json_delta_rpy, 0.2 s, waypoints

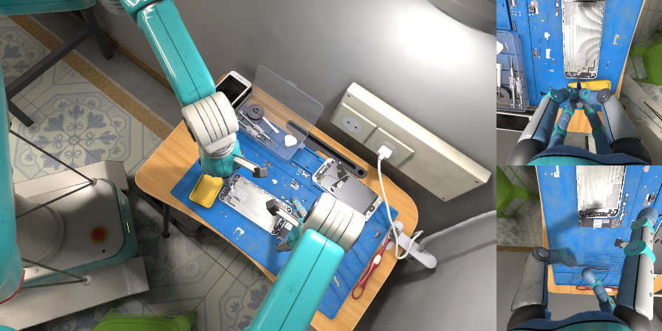R 640 -271 80, 0 0 -100, 99 -14 0, 16, tips 0 -15 111, 93 0 111, 0 14 111, -95 0 110. L 536 -82 92, 8 -6 -100, -7 -100 5, 3, tips 0 8 122, 8 0 123, 0 -8 123, -9 0 123. Base. Camera 474 -329 785, 15 33 -93, 95 -30 5

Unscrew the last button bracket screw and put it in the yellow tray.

{"right": {"position": {"x": 0.2, "y": 0.0, "z": 0.0}, "grip": 0.13, "index": {"index_x": 3.1, "index_y": 0.0, "index_z": -3.7}, "middle": {"middle_x": 0.0, "middle_y": 0.3, "middle_z": 0.2}, "ring": {"ring_x": -1.4, "ring_y": 0.0, "ring_z": -1.3}}, "left": {"position": {"x": -0.8, "y": -1.9, "z": -1.5}, "rotation": {"roll": -2.1, "pitch": 2.5, "yaw": 30.5}, "grip": 0.00, "thumb": {"thumb_x": 0.0, "thumb_y": -10.3, "thumb_z": -6.1}, "index": {"index_x": -15.8, "index_y": 3.0, "index_z": -9.3}, "middle": {"middle_x": 0.0, "middle_y": 16.3, "middle_z": -9.4}, "ring": {"ring_x": 17.0, "ring_y": 3.0, "ring_z": -10.8}}}
